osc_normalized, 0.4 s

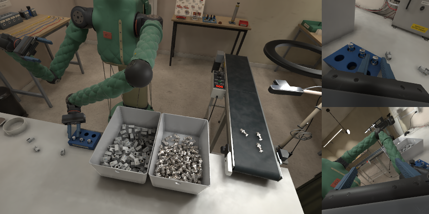R 527 -213 390, -1 100 -7, 92 -2 -39, 110. L 762 -9 49, 83 38 -40, 41 -91 -3, 32. Base. Camera 1195 532 822, -70 -13 -70, -22 97 5

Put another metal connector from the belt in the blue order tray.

[0.000, 0.000, 0.000, 0.000, 0.000, 0.000, -1.00, -0.090, -0.063, 0.273, -0.103, 0.057, 0.089, 0.42, 0.000, 0.000, 0.000]
